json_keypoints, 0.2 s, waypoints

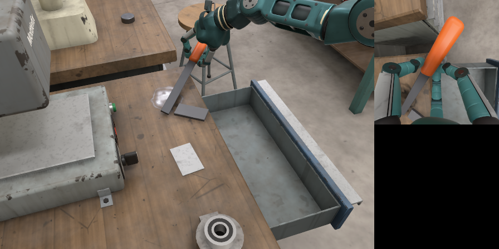R 664 335 34, 32 21 -92, -55 -75 -36, 15, tips 0 -35 152, 5 3 151, -5 3 151. Camera -62 574 530, 69 -18 -71, -29 -96 -3
{"arm": {"points": [625.9, 310.0, 144.6, 673.8, 348.1, 39.9, 654.5, 321.7, 27.3], "thumb": [0.0, -35.2, 152.1], "index": [5.2, 3.0, 150.9], "middle": [-5.5, 3.2, 151.1]}}

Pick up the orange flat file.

{"arm": {"points": [624.1, 310.3, 139.4, 676.0, 351.8, 36.9, 650.6, 317.1, 20.3], "thumb": [0.0, -4.4, 138.8], "index": [-26.8, -15.0, 121.0], "middle": [25.7, -15.3, 121.1]}}
